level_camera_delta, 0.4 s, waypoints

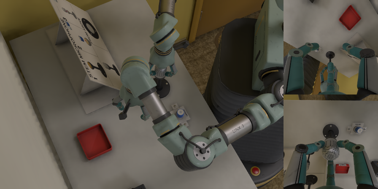R 86 1528 791, 0 100 0, -6 0 -100, 38, tips 0 -26 146, 23 14 146, -24 13 146. L -6 1411 598, 0 100 0, -99 0 -10, 72, tips 0 44 147, 38 -22 147, -38 -22 147. Base. Camera 1687, 1 91 41, 100 -1 0

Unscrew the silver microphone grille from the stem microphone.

R500499500500379500485t500510496i487491494m514493494 L500500500t500500500i500500500m500500500 B500500500
